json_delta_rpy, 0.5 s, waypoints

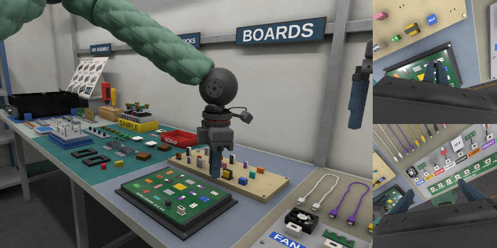R 740 8 231, 0 0 -100, 0 -100 0, 110. L 660 320 59, 1 0 -100, -33 -94 0, 8. Camera 332 -116 308, 48 85 -23, 87 -49 1

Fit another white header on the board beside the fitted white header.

{"right": {"position": {"x": 0.0, "y": 0.3, "z": 0.0}, "rotation": {"roll": 0.0, "pitch": 0.0, "yaw": 0.1}}, "left": {"position": {"x": -81.7, "y": -37.6, "z": -17.4}, "rotation": {"roll": -0.2, "pitch": 0.4, "yaw": 35.5}, "grip": 0.00}}
